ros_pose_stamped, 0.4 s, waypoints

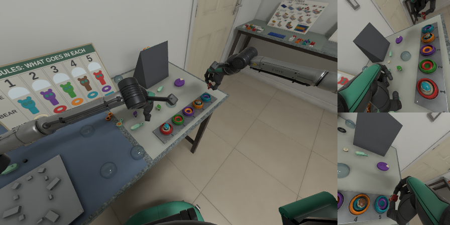R 590 -357 89, 0 1 -100, 100 8 0, 9, tips 18 30 106, 18 63 109, 6 45 66, -10 42 58, -22 41 53. L 490 -41 77, 1 1 -100, -95 32 0, 20, tips 17 -23 107, 17 -71 108, 7 -44 74, -10 -40 66, -22 -39 60. Base. Head -14 42. Camera 136 -20 487, 63 -18 -76, -24 -97 3
right_pose: {position: {x: 0.5900, y: -0.3573, z: 0.0889}, orientation: {x: -0.678, y: -0.735, z: -0.002, w: 0.002}}
right_gripper: {position: 0.0090}
right_thumb: {thumb_x: 0.0178, thumb_y: 0.0298, thumb_z: 0.1065}
right_index: {index_x: 0.0179, index_y: 0.0629, index_z: 0.1086}
right_middle: {middle_x: 0.0064, middle_y: 0.0446, middle_z: 0.0656}
right_ring: {ring_x: -0.0096, ring_y: 0.0419, ring_z: 0.0581}
right_little: {little_x: -0.0217, little_y: 0.0407, little_z: 0.0529}
left_pose: {position: {x: 0.4897, y: -0.0410, z: 0.0772}, orientation: {x: -0.585, y: 0.811, z: 0.004, w: 0.007}}
left_gripper: {position: 0.0198}
left_thumb: {thumb_x: 0.0166, thumb_y: -0.0229, thumb_z: 0.1066}
left_index: {index_x: 0.0168, index_y: -0.0715, index_z: 0.1076}
left_middle: {middle_x: 0.0065, middle_y: -0.0440, middle_z: 0.0742}
left_ring: {ring_x: -0.0097, ring_y: -0.0403, ring_z: 0.0658}
left_little: {little_x: -0.0216, little_y: -0.0388, little_z: 0.0598}
base: {forward: 0.0000, left: 0.0000, turn_left: 0.000}
head: {pan: -0.245, tilt: 0.734}

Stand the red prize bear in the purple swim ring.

right_pose: {position: {x: 0.5898, y: -0.3574, z: 0.0885}, orientation: {x: -0.678, y: -0.735, z: -0.002, w: 0.002}}
right_gripper: {position: 0.0000}
right_thumb: {thumb_x: 0.0176, thumb_y: 0.0318, thumb_z: 0.1047}
right_index: {index_x: 0.0187, index_y: 0.0580, index_z: 0.1069}
right_middle: {middle_x: 0.0065, middle_y: 0.0447, middle_z: 0.0656}
right_ring: {ring_x: -0.0097, ring_y: 0.0412, ring_z: 0.0587}
right_little: {little_x: -0.0215, little_y: 0.0407, little_z: 0.0529}
left_pose: {position: {x: 0.5527, y: 0.0298, z: 0.0617}, orientation: {x: -0.464, y: 0.886, z: 0.001, w: 0.004}}
left_gripper: {position: 0.0206}
left_thumb: {thumb_x: 0.0166, thumb_y: -0.0230, thumb_z: 0.1066}
left_index: {index_x: 0.0168, index_y: -0.0715, index_z: 0.1075}
left_middle: {middle_x: 0.0065, middle_y: -0.0440, middle_z: 0.0743}
left_ring: {ring_x: -0.0097, ring_y: -0.0403, ring_z: 0.0652}
left_little: {little_x: -0.0214, little_y: -0.0388, little_z: 0.0600}
base: {forward: -0.0001, left: 0.0001, turn_left: 0.000}
